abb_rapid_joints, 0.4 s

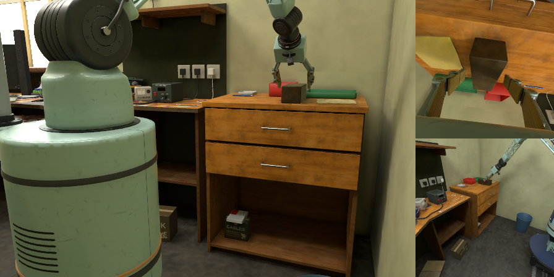R joints 18 46 94 -81 -12 68, 1059 -258 889, 69 0 -73, 0 100 0, 120. Torso joints 16. Base. Camera -511 -485 987, 90 37 -22, 38 -92 -1
MoveAbsJ [18.0,45.9,93.8,-81.5,-12.3,68.2], vmax, fine, tool0;
g_MoveTo 120.1;
Set_torso [16.3];
Set_base [0.0,0.0,0.0];

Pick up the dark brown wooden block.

MoveAbsJ [17.5,49.4,90.8,-76.9,-12.4,64.1], vmax, fine, tool0;
Set_base [0.0,0.1,0.0];
